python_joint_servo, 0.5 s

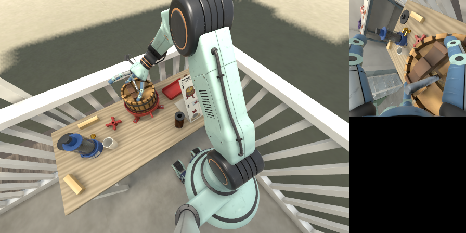R joints 5 32 92 62 72 49, 515 162 242, -1 83 -55, 2 -55 -83, 142, tips 0 -89 143, 72 41 146, -72 40 146. Torso joints 246. Base. Camera 28 175 714, 39 -25 -89, -54 -84 0
arm.servo_j([0.087, 0.550, 1.607, 1.074, 1.256, 0.856])
arm.gripper.move(0.142)
arm.move_thumb(0.000, -0.089, 0.143)
arm.move_index(0.072, 0.041, 0.146)
arm.move_middle(-0.072, 0.040, 0.146)
torso.move(0.246)
base.move(0.000, 0.000, 0.000)

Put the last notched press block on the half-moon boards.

arm.servo_j([0.099, 0.524, 1.594, 1.058, 1.285, 0.887])
arm.move_thumb(0.000, -0.087, 0.145)
arm.move_index(0.073, 0.042, 0.145)
arm.move_middle(-0.073, 0.041, 0.146)
